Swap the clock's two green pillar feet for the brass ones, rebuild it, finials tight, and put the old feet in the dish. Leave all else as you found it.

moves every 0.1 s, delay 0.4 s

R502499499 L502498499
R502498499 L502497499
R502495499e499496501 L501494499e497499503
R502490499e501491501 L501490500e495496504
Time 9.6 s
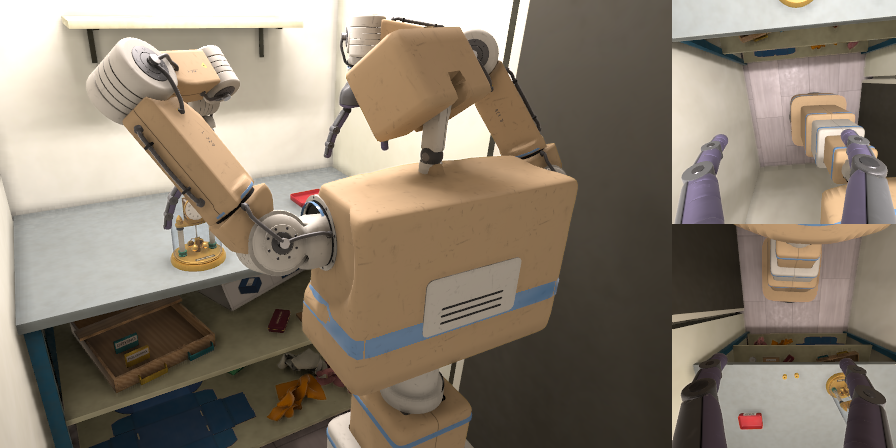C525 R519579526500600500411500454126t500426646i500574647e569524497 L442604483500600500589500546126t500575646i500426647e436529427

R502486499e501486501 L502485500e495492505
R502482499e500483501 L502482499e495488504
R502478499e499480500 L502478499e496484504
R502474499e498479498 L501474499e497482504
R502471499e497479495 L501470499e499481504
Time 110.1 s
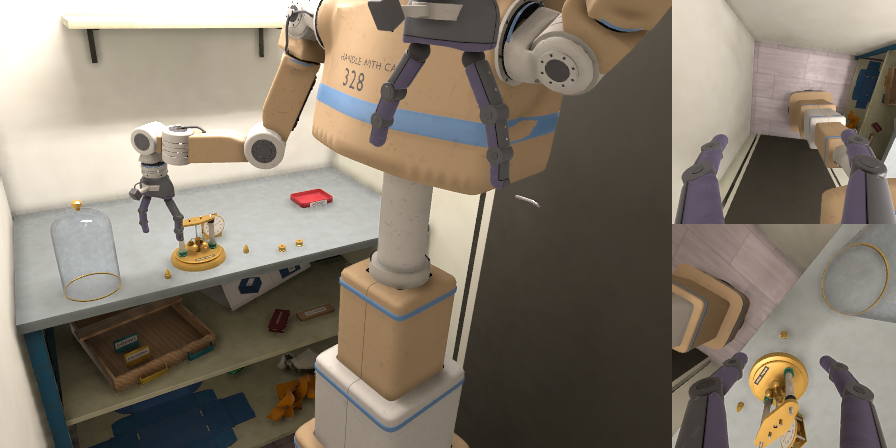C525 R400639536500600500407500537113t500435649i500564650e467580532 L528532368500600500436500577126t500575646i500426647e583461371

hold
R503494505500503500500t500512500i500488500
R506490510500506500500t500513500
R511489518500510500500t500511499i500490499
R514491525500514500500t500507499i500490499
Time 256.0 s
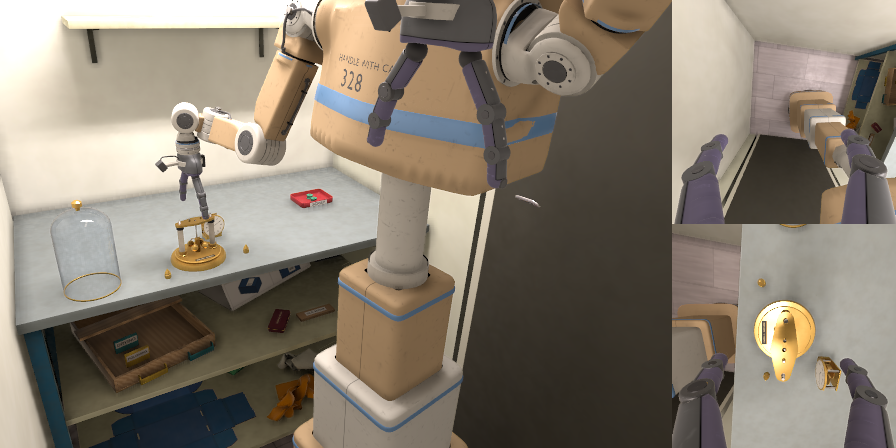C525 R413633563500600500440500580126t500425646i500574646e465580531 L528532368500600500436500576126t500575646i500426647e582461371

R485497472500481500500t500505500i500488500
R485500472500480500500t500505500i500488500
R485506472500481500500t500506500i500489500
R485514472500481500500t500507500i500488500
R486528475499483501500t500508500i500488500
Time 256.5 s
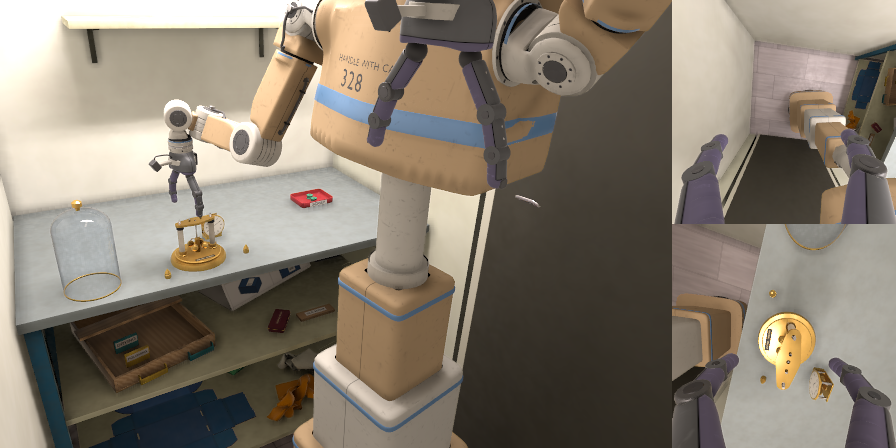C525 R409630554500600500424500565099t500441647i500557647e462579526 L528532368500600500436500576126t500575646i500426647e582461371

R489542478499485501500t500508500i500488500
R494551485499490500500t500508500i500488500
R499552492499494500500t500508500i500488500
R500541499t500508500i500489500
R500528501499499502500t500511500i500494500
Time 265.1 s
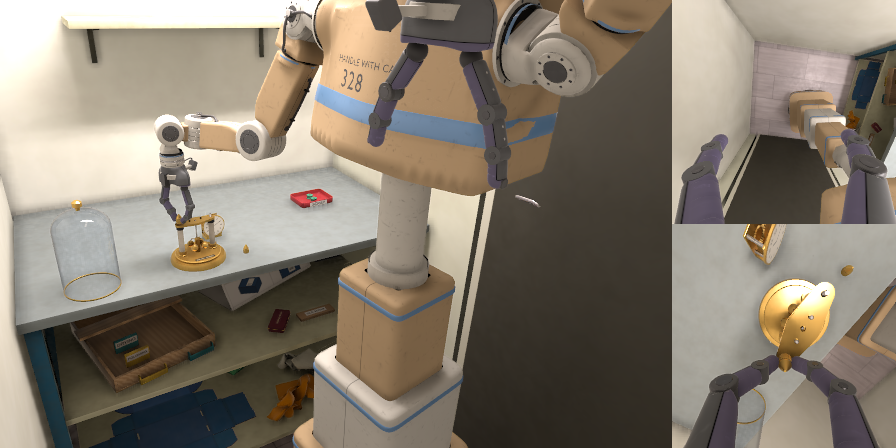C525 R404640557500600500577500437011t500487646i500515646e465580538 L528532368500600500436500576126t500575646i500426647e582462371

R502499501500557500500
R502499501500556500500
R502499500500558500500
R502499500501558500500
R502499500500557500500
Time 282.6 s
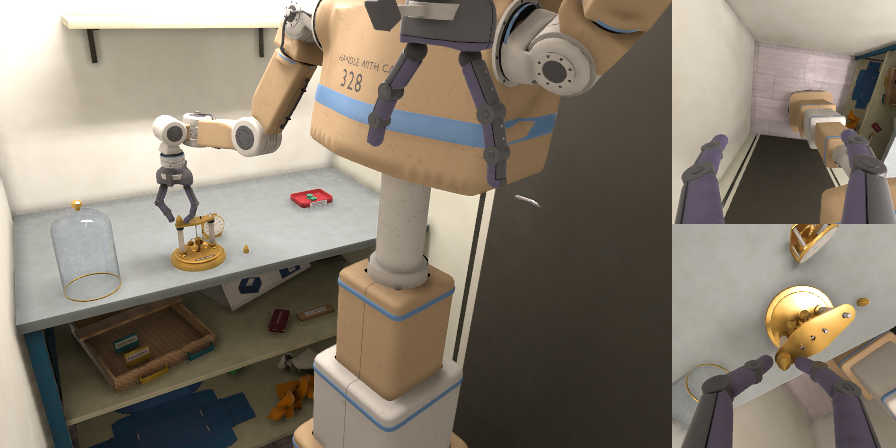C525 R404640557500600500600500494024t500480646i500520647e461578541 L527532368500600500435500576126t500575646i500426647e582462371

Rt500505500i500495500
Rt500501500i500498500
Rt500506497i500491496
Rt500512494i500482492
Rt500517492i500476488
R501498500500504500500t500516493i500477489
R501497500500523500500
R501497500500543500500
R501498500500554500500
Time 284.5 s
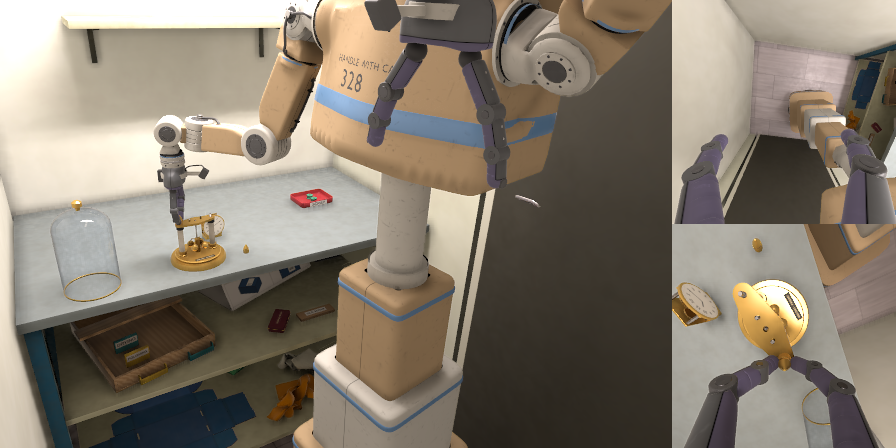C525 R405640557500600500487500401011t500487645i500514646e468581537 L528532368500600500436500576126t500575646i500426647e582462371

R501498500501557500500
R502498500501557500500
R502498500500558500500
R501498500500558500500
R501498500500557500500
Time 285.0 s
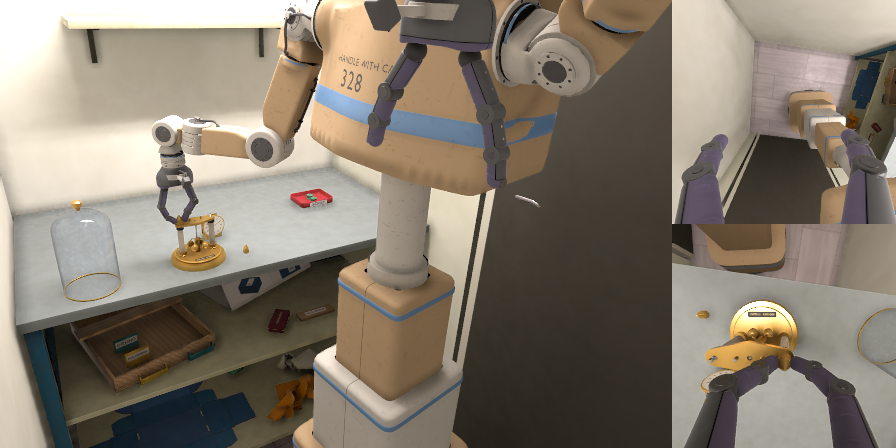C525 R405640557500600500408500460011t500486646i500514646e470582537 L527532368500600500436500576126t500575646i500426647e582462371

R501498500500557500500
R501498500500556500500
R501498500500557500500
R501498500500557500500
R501498500500556499500
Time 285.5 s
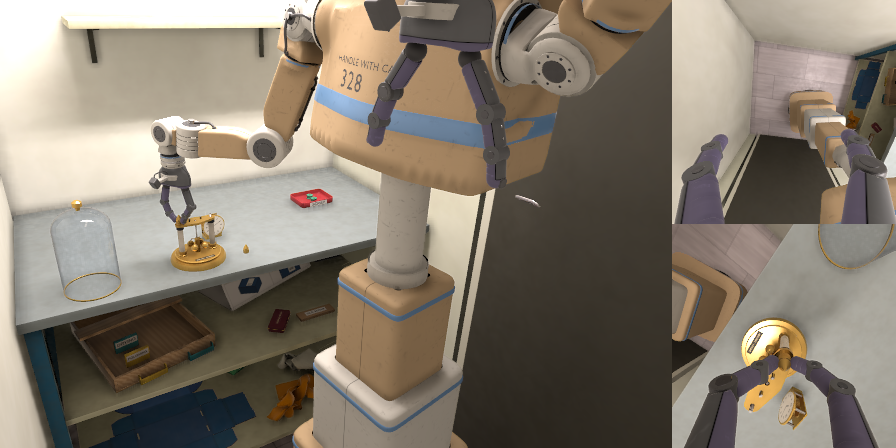C525 R405640557500600500418500558011t500487645i500514646e469581538 L527532368500600500436500576126t500575646i500426647e582462371

R501498500500557499500
R501498500500557500500
R501497500500557500500
R501498500500557500500
R501498500500558500500e490495499
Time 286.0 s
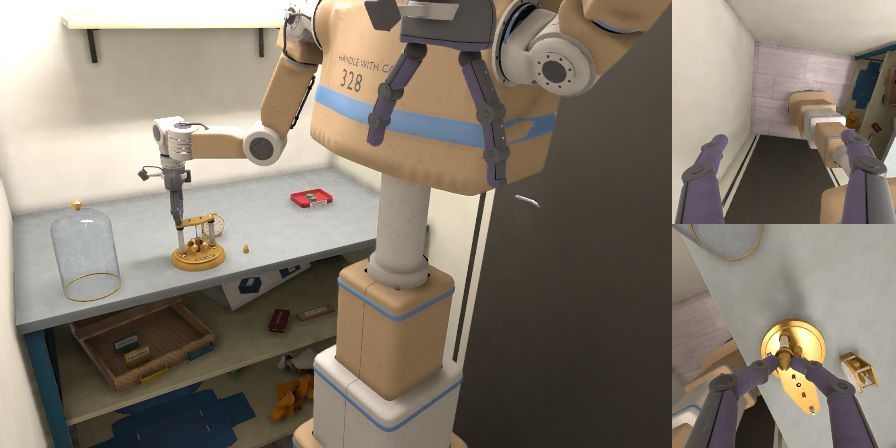C525 R404640557500600500507500600011t500487645i500514646e465580539 L527532368500600500436500576126t500575646i500426647e582462371

R501498500500557499500e496498501
R501498500500557499500e498499501
R501498500500557500500e499499500
R501498500500553500500e499499499
R501497500500534500500
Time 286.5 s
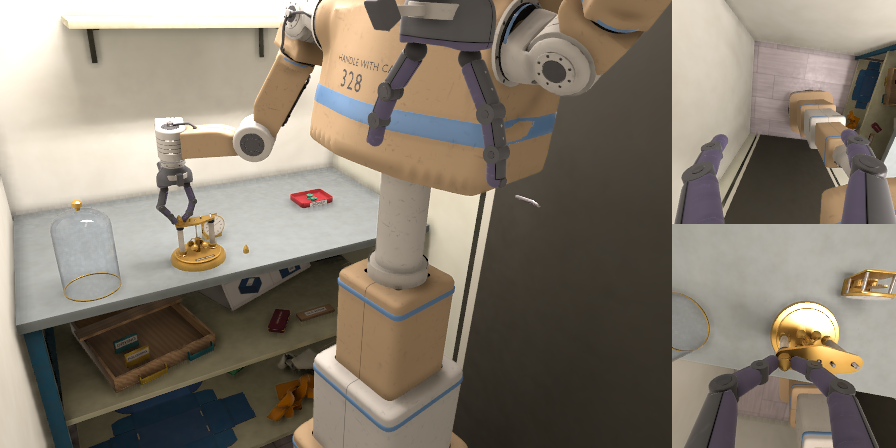C525 R404640557499600500589501546011t500487645i500514646e461578538 L527532368500600500436500576126t500575646i500426647e582462371

R501498500500515500500
hold
hold
R501498500500504500500t500513494i500479490
R501498500500508500500t500510496i500483493e500500500
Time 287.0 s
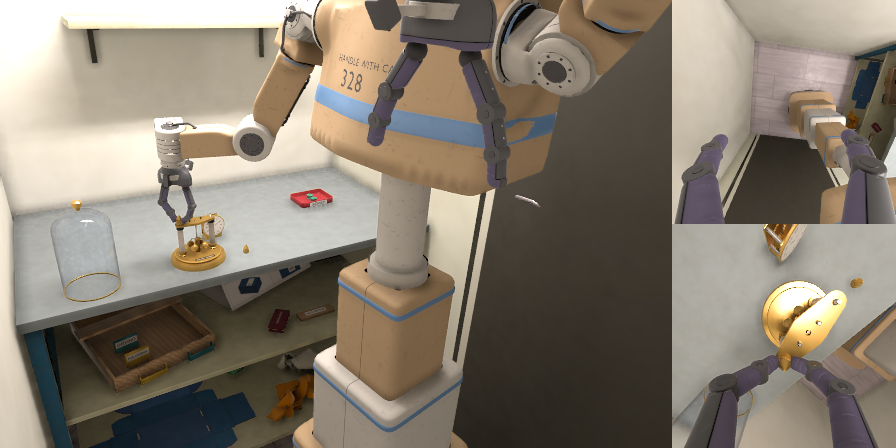C525 R404640557500600500594500467011t500487645i500514646e460578538 L527532368500600500436500576126t500575646i500426647e582462371

R501498500500510500500t500508497i500486495
R501498500500511500500t500507497i500488495
Rt500506498i500490496
R501498500500503500500i500491497
Rt500505498
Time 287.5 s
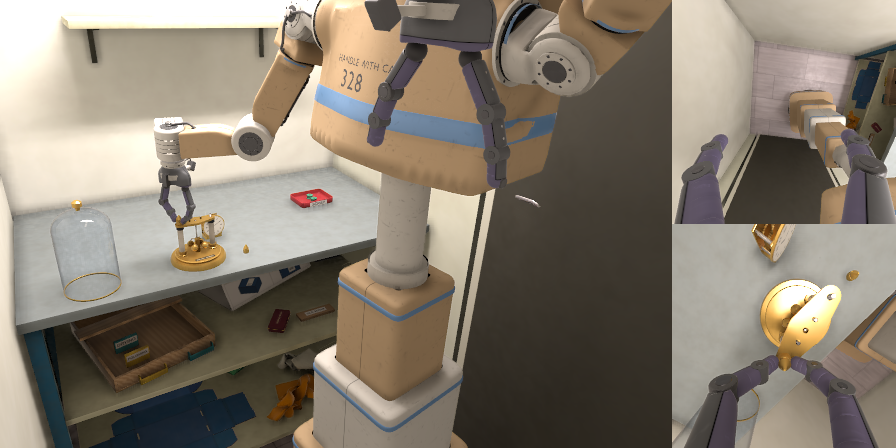C525 R404640557500600500591500460011t500486646i500514646e460578538 L527532368500600500436500576126t500575646i500426647e582462371

Ri500492497
Rt500504498
R501498500500504500500i500493497
R501498500500509500500
R501498500500511500500e500500499
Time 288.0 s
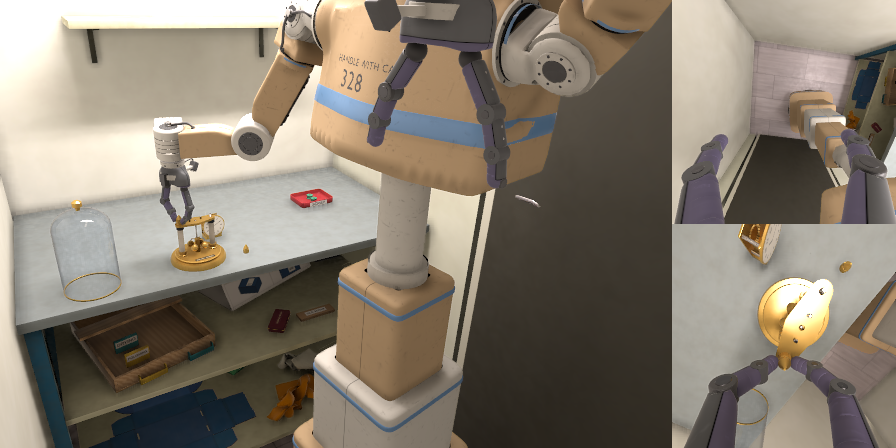C525 R404640557500600500588500452012t500486646i500515647e460578538 L527532368500600500436500576126t500575646i500426647e582462371

R501498500500510500500i500493498
R502498501500507500500t500503499i500495498
hold
hold
R501498500
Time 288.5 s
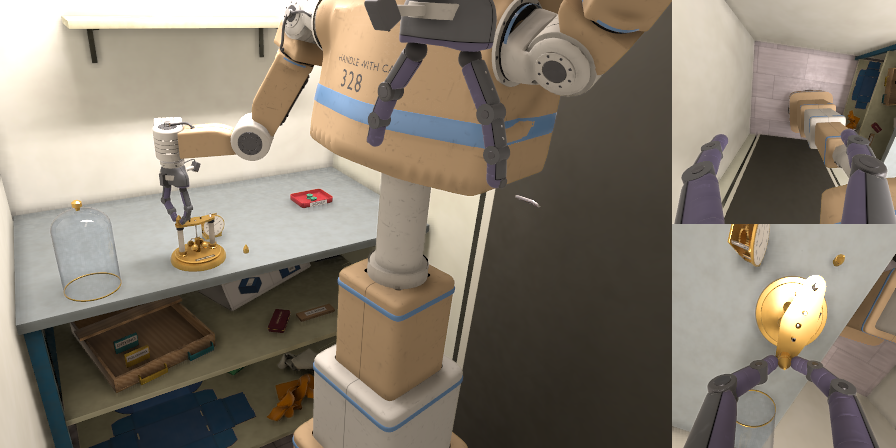C525 R404640557500600500581500441013t500485646i500515646e460577538 L527532368500600500436500576126t500575646i500426647e582461371

R501498500500502501500t500505499i500493498
R501498500500514500500t500507498i500489497e499500499
R502498501500525500500i500489496
R502499501500521500500t500507497i500488495
hold
R501498500t500507497
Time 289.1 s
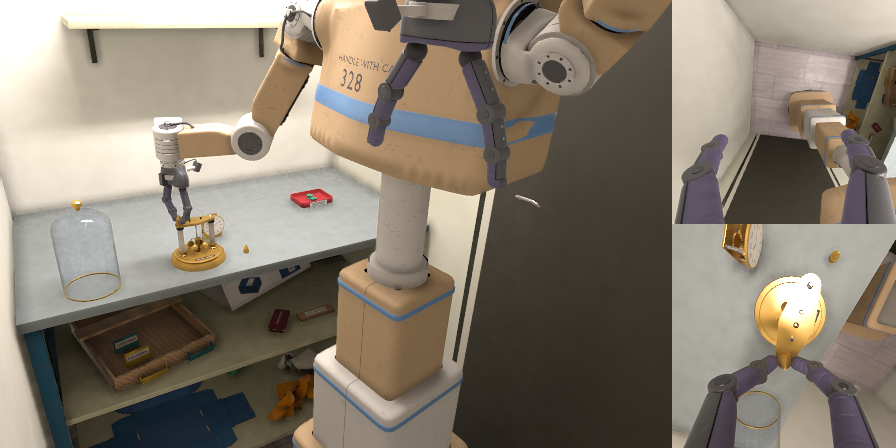C525 R404640557500600500577500436013t500486646i500515646e460577538 L528532368500600500436500576126t500575646i500426647e582461371

R501498500t500509497i500486495
Rt500511496i500484494
Rt500509497i500487495
Rt500503499i500495498
Rt500498500i500501500
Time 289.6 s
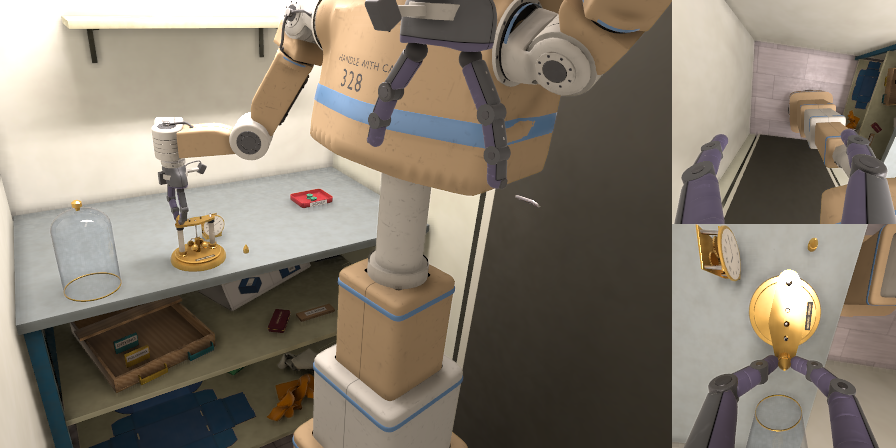C525 R404640557500600500561500421012t500486646i500514646e459577538 L528532368500600500436500576126t500575646i500426647e582461371

Rt500496500i500503500
Rt500495500i500505500
Rt500493500i500507500
Rt500495500i500505500
Ri500502500
R501497500
R501490500e505501511
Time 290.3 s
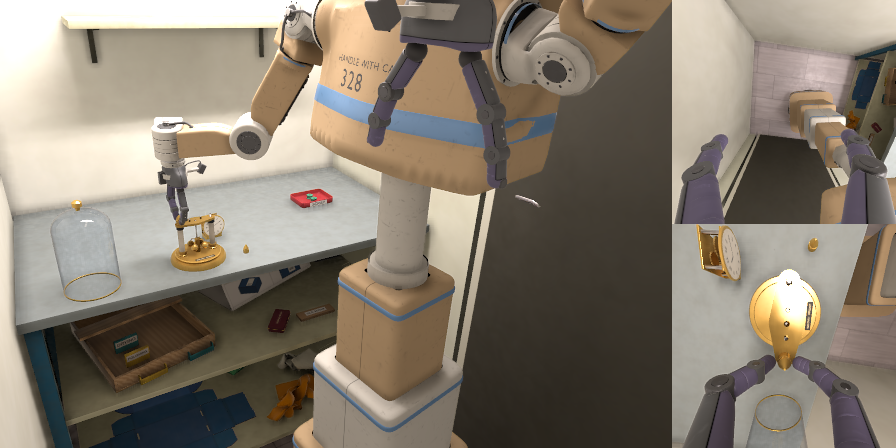C525 R404640557500600500561500421023t500480646i500520647e459577538 L527532368500600500436500576126t500575646i500426647e582461371

R501481501500499500500e511502522
R505468503501491502500e519501534
R510460504501481503500e522498540
R517468504501467502500e524499529
R520481505501456501500e525504512
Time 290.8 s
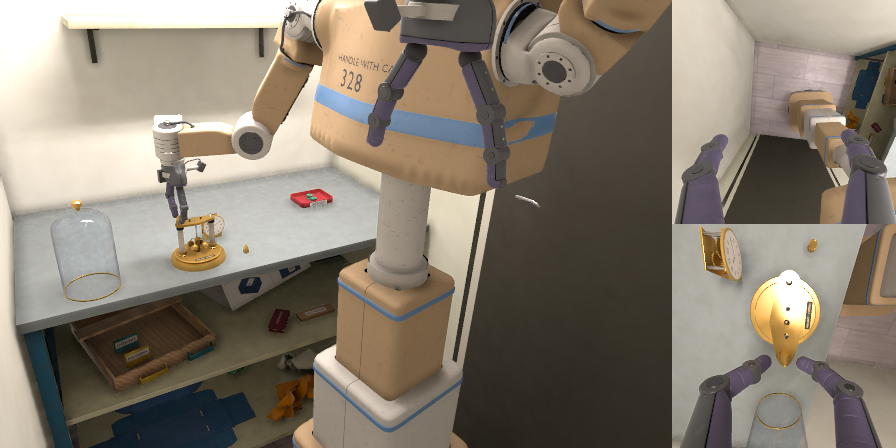C525 R404636557500600500561500421028t500477646i500522647e461578543 L527532368500600500435500576126t500575646i500426647e582462371

R521495506501450500500e525509498
R521504507502450500500
R522510508502450500500
R522513508503449500500
R522516507503449500500
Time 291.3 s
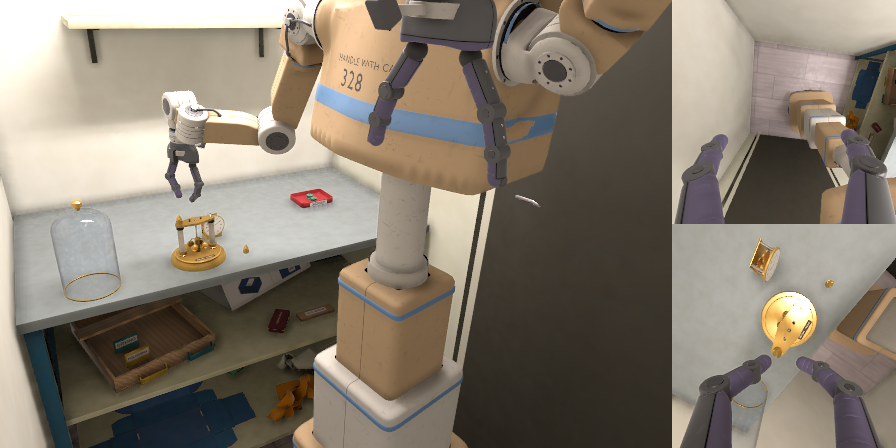C525 R412624560496600501596504471028t500477646i500522647e474579555 L528532368500600500435500576126t500575646i500426647e582462371

R521517507503449500500
R521518507503449499500
R521519508503448499500
R521520508503448499500
R521519508502449498500
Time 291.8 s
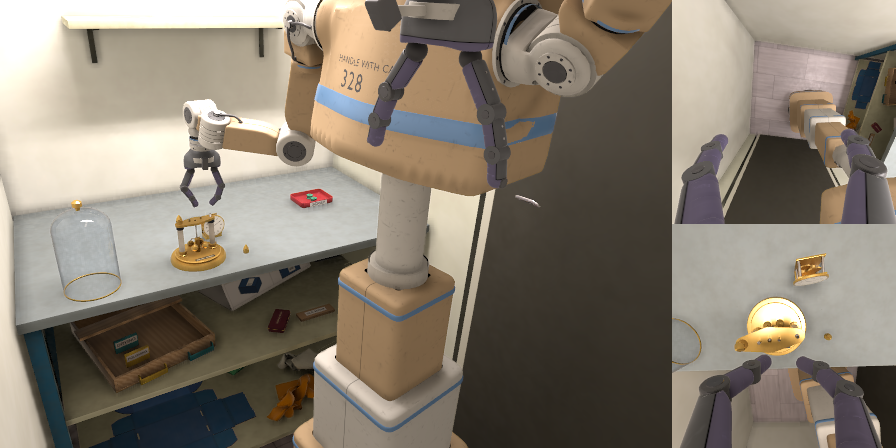C525 R422632564495600502582503557028t500477646i500522647e486584546 L528532368500600500435500576126t500575646i500426647e582462371

R522520508502448498500
R521520508502449498500
R521521507502449498500
R521522507501450498500
R521525508500450498500
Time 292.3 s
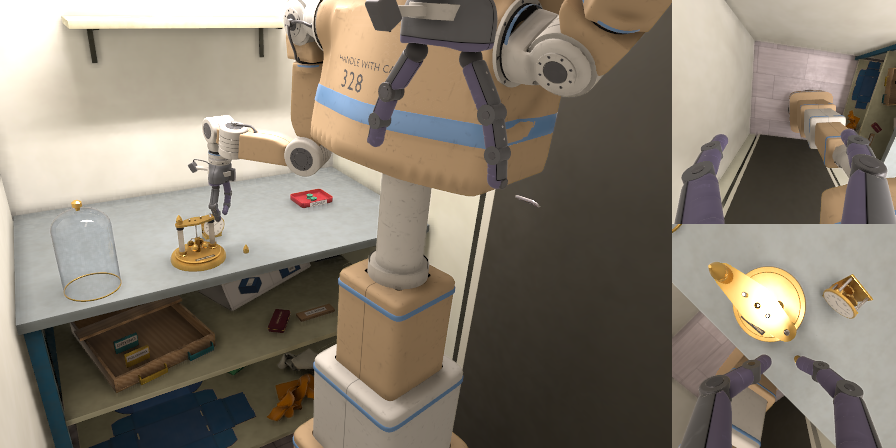C525 R433642569496600502504498600028t500477646i500522647e492586534 L528532368500600500436500576126t500575646i500426647e582462371

R519527508500452498500
R514524506499465499500
R509519504499478499500
R504509502
R502502501500497500500
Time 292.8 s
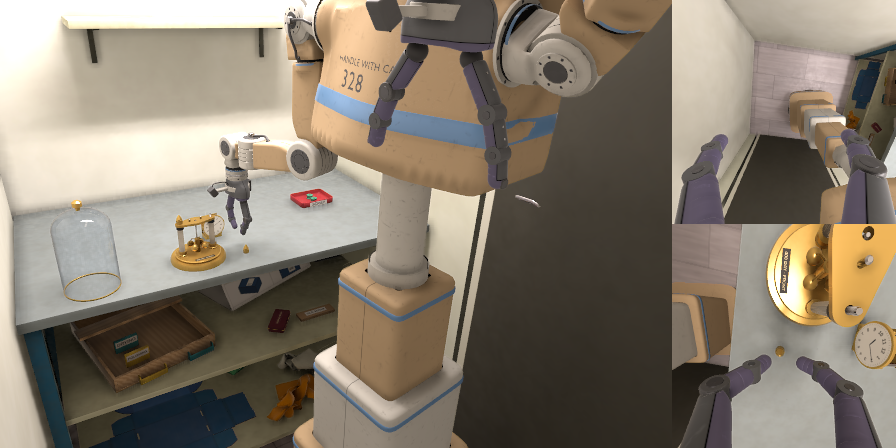C525 R443655573499600501424498566028t500477646i500522647e494586529 L528532368500600500436500576126t500575646i500426647e582462371

R501499500
hold
R501500500
R501505500
R501510501
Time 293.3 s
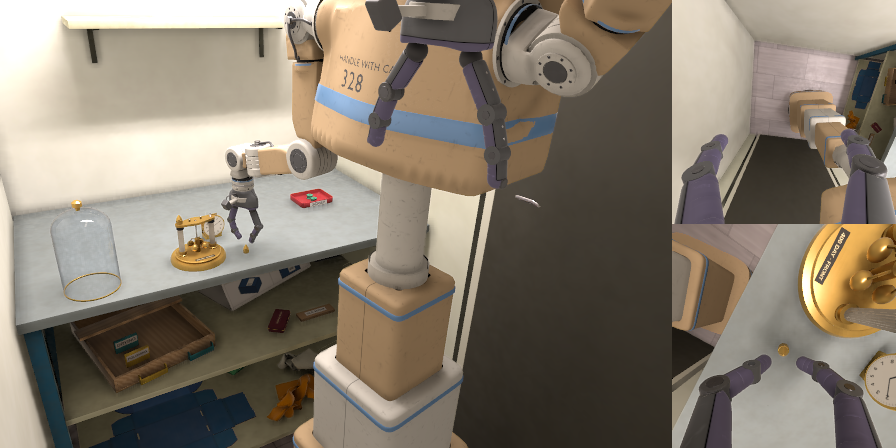C525 R445661574500600500413500549028t500477646i500522647e494586529 L528532368500600500435500576126t500575646i500426647e582462371

R501515501
R501518501
R501514501
R500508500
R500503500
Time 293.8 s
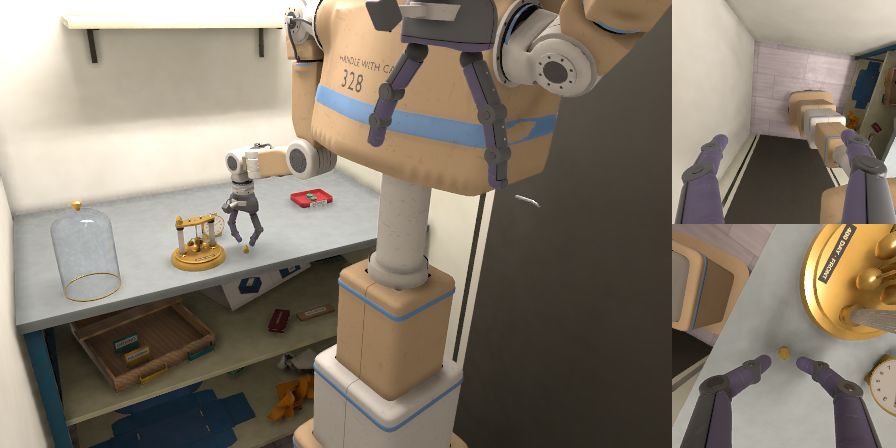C525 R445665574500600500413500549028t500477646i500522647e493586530 L528532368500600500436500576126t500575646i500426647e582462371

hold
hold
Rt500505500i500495500
hold
Rt500505500i500495500
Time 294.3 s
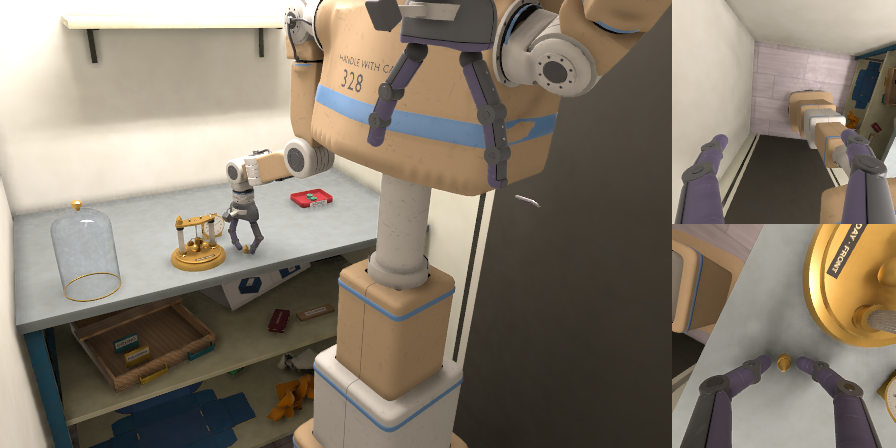C525 R445669574500600500413500549028t500477646i500522647e492586532 L528532368500600500435500576126t500575646i500426647e582462371

Rt500505500i500495500
Rt500505500i500495500
Rt500505500i500495500
Rt500503498i500495498
Rt500507496i500489495
Rt500511495i500483492
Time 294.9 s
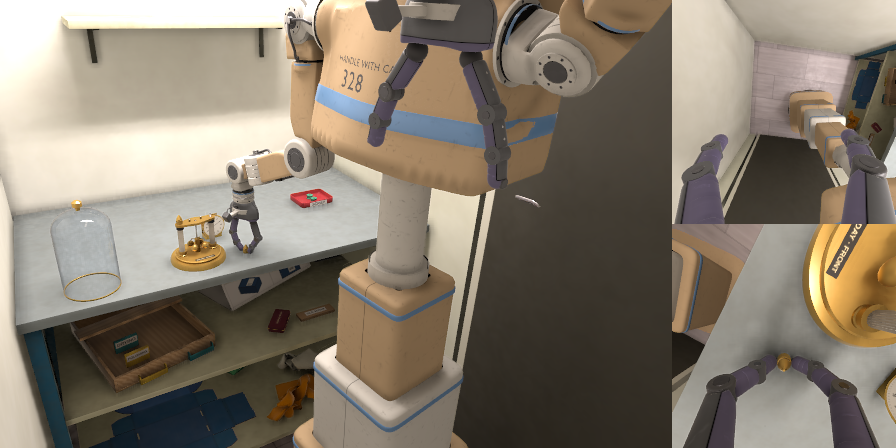C525 R445669574500600500413500549014t500485647i500515647e492586531 L528532368500600500436500576126t500575646i500426647e582462371

Rt500512495i500483492
R501497501
R501490501
R501481501500499500500
R499467500500491500500
R496456500500481500500
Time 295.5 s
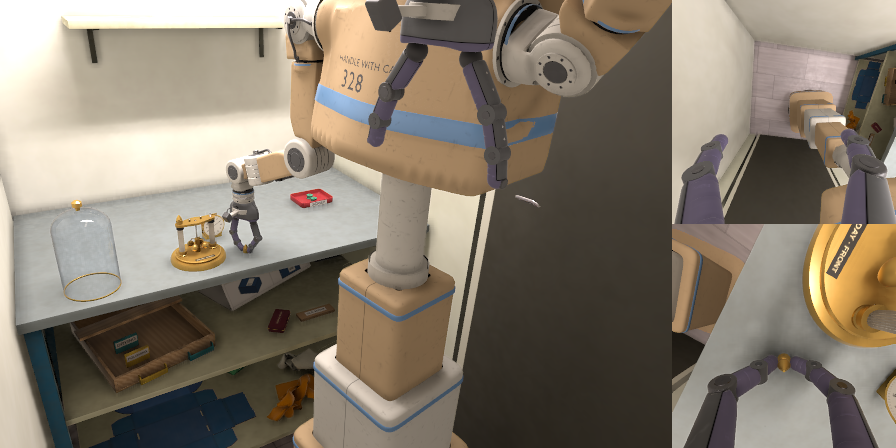C525 R445669574500600500413500549011t500486646i500514646e492586531 L528532368500600500436500576126t500575646i500426647e582462371

R493454500500468500500
R490460499500457500500
R489468499500451499500
R488475500500448499500
R488481500499449500500
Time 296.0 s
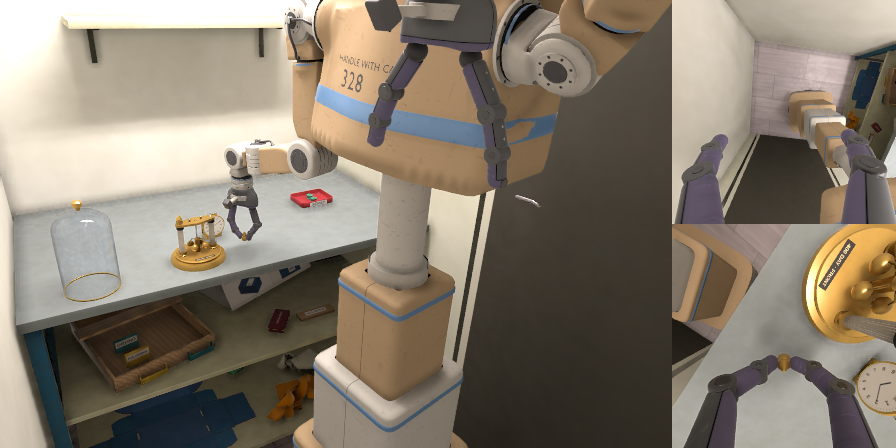C525 R444654574499600500405499532011t500486646i500514646e494586529 L528532368500600500435500576126t500575646i500426647e582462371

R489485500499449500500
R489487500500448500500
R489489499500448500500
R488491499499449500500
R488492499499449500500
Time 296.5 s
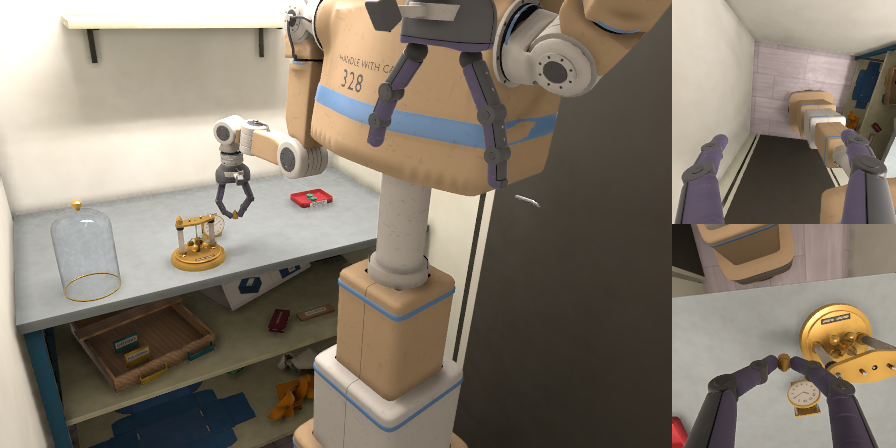C525 R438641573500600500415500447011t500486646i500514646e485586528 L528532368500600500436500576126t500575646i500426647e582462371

R489492499500448500500
R489491499500448500500e479494501
R488491500500448500500e477493502
R489492499500449500500
R489493499500448500500
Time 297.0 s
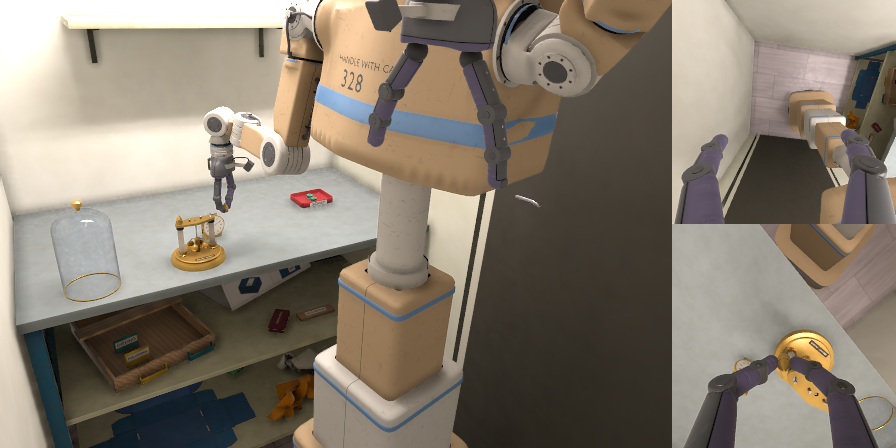C525 R431636572500600500492500400011t500486646i500514646e476584528 L528532368500600500436500576126t500575646i500426647e582462371

R489492499500449500500
R490494499499455500500e489496503
R493496500499464501500
R497498500500479501500
hold
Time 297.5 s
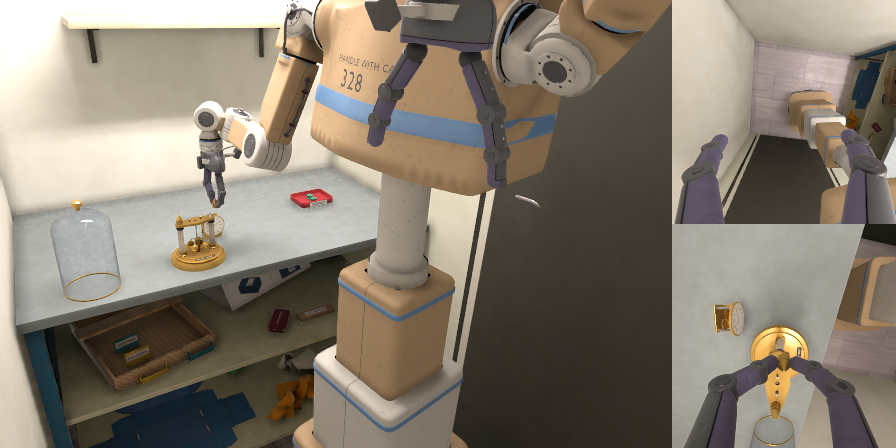C525 R425633571500600500575500434011t500486646i500514646e466581528 L528532368500600500436500576126t500575646i500426647e582462371

R501498500500499500500
hold
hold
R502509501
R502518501
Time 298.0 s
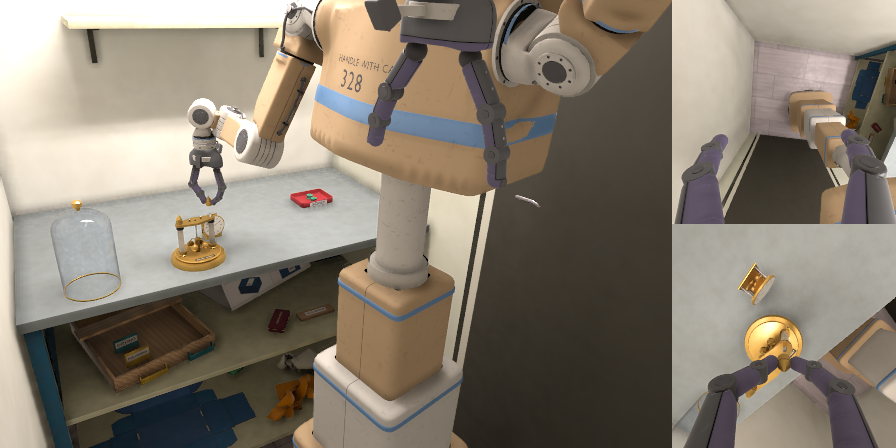C525 R422632570500600500596500472011t500486646i500514646e464580529 L528532368500600500435500576126t500575646i500426647e582462371

R502517500
R502511500
R501506500
R501503500
R501501500
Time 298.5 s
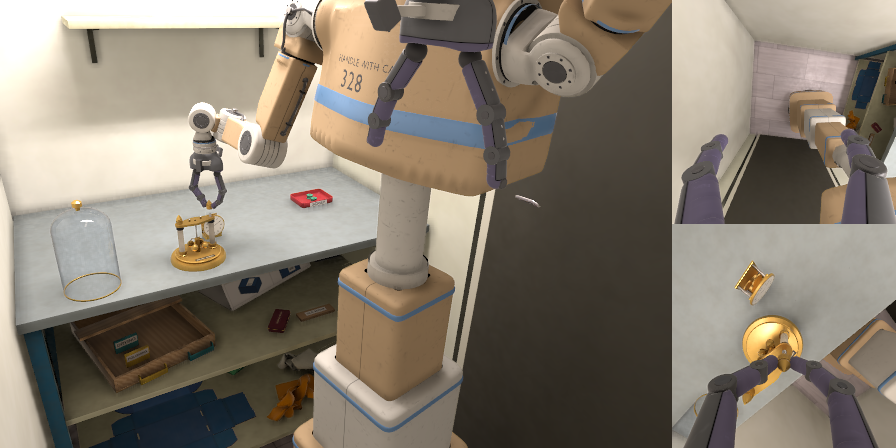C525 R422636571500600500596500472011t500486646i500514646e468582533 L528532368500600500436500576126t500575646i500426647e582462371

hold
hold
R501499500500522500500
R501500500500545500500
R502499500500556500500
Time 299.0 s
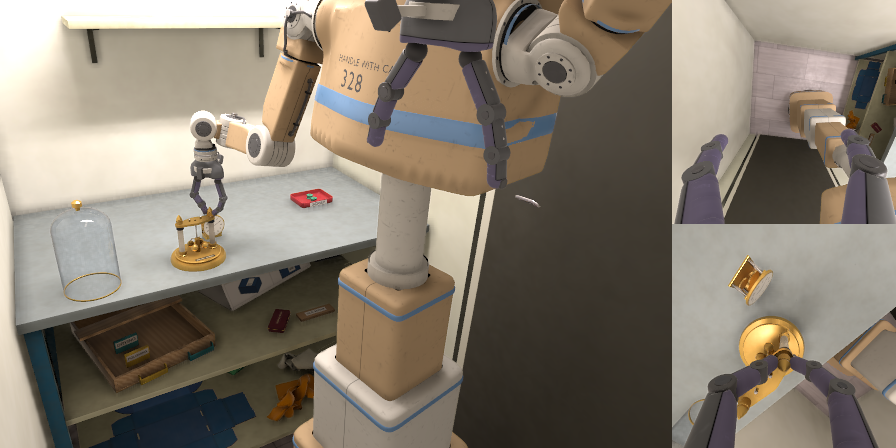C525 R422639570500600500596500472011t500486646i500514646e470582535 L528532368500600500435500576126t500575646i500426647e582462371

R502499500500557500500
R501500500500558500500
R501499500500558500500
R502499500500558500500
R502500500500558500500
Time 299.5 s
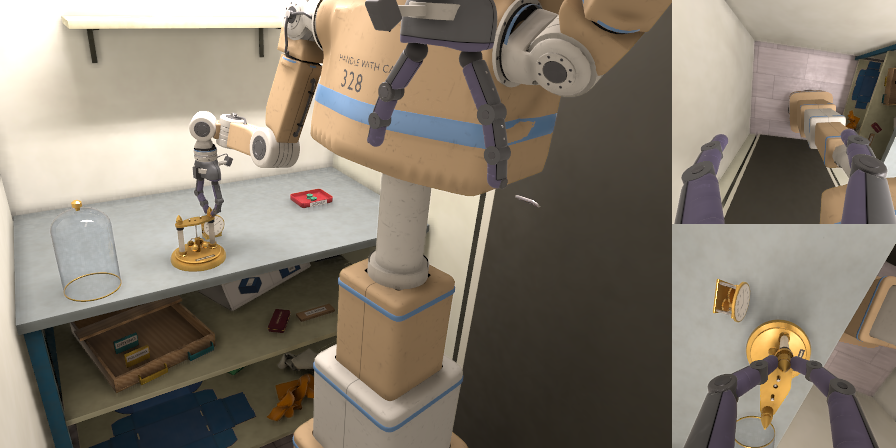C525 R422639570500600500562500422011t500486646i500514646e474583534 L528532368500600500436500576126t500575646i500426647e582462371

R501499500500556500500
R501499500500557500500
R502499500500558499500
R502499500500558499500
R501500500500557500500
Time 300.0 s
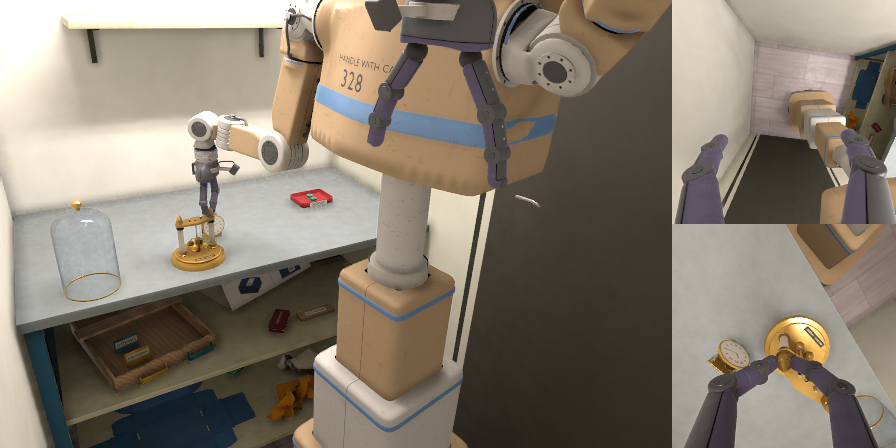C525 R422640570500600500465500406011t500486645i500514646e478584534 L528532368500600500436500576126t500575646i500426647e582462371

R501500500500558500500
R502499500500558500500
R502499500500557500500
R501499500500556500500
R501499501500556500500
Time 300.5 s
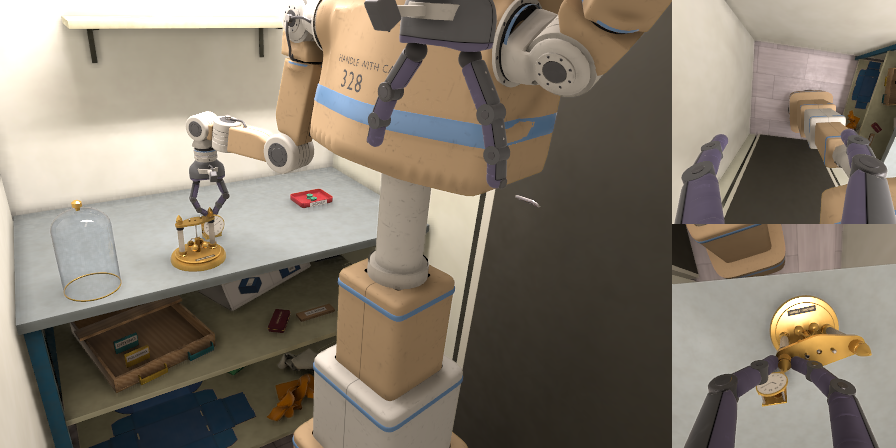C525 R422640570500600500402500481011t500486645i500514646e481585536 L527532368500600500436500576126t500575646i500426647e582462371

R501499501500558499500
R501500500500556499500
R501500501500557500500
R502499501500557500500
R502499501500557500500
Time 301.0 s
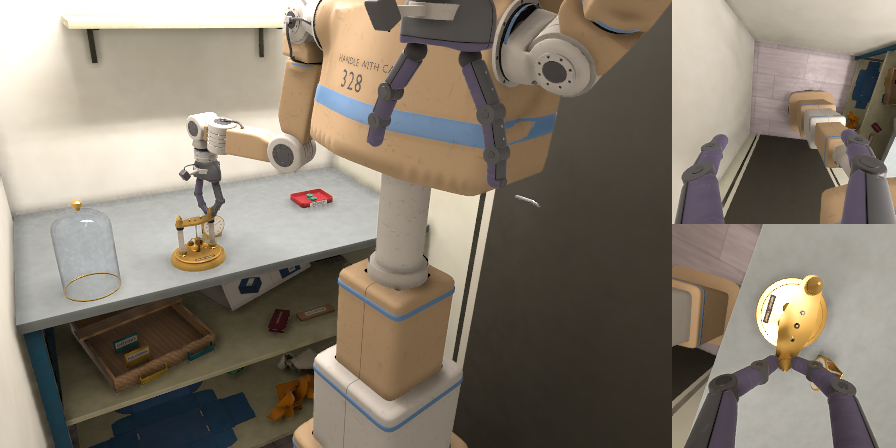C525 R422640570500600500433500574011t500487645i500515646e482585539 L528532368500600500435500576126t500575646i500426647e582462371

R502499501500557499500
R502499501500557499500
R502499500500557500500
R502499500500557500500
R502499500500558500500
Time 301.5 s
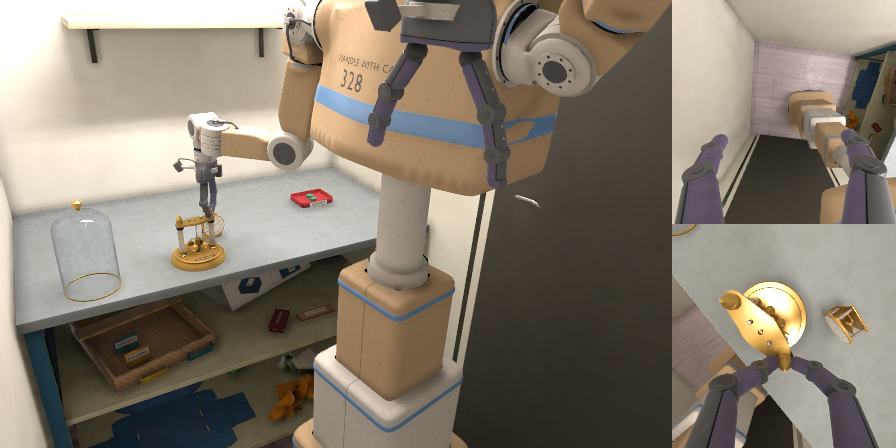C525 R422640570499600500529500596011t500486645i500514646e480584543 L527532368500600500436500576126t500575646i500426647e582462371

R502499500500557499500e493497506
R502499500500556499500e496498503
R502499500500556499500e498500500
R502499500500552500500
R501499500500534500500e499500499
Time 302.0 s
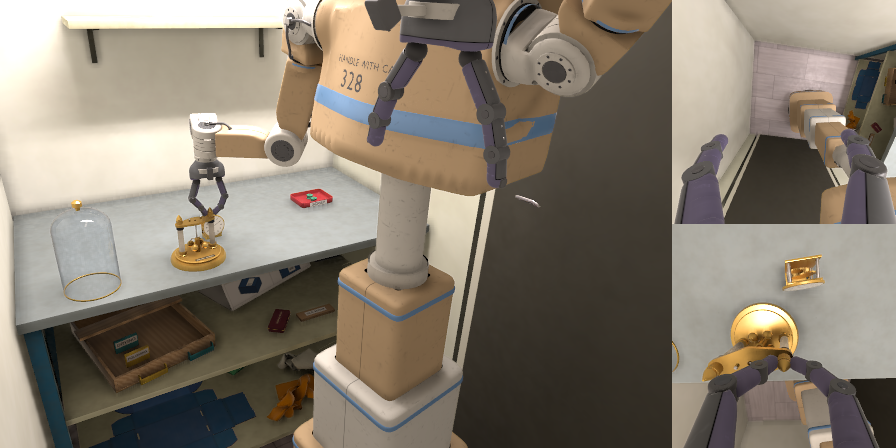C525 R422640570499600500597501525011t500486646i500514646e477582547 L527532368500600500436500576126t500575646i500426647e582462371

R501499500500515500500
hold
hold
Rt500509497i500488496
Rt500503499i500496499
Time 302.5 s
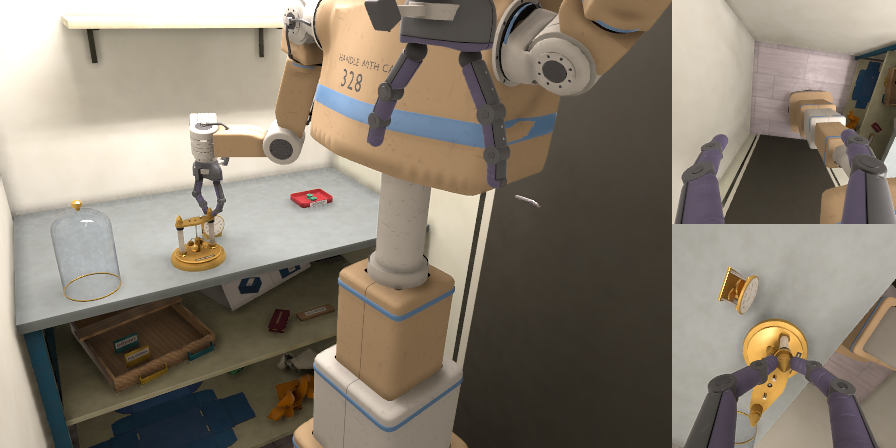C525 R422640570500600500585500447011t500486646i500514646e477582547 L528532368500600500436500576126t500575646i500426647e582461371

Rt500499500i500501500
Rt500497500i500503500
Rt500496500i500504500
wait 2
Rt500499500
R501499500500498500500t500499500i500501500
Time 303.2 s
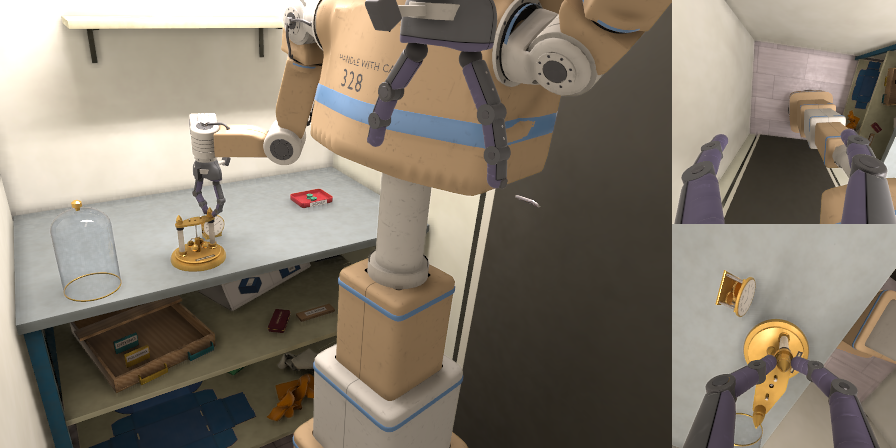C525 R422640570500600500584500446018t500482646i500517646e477582547 L528532368500600500436500576126t500575646i500426647e582461371

R501496500500492500500i500501500
R501494500500483500500i500501500
R501495501500468500500
R502497500499453500500
R501498500499447501500
R501499500500446501500
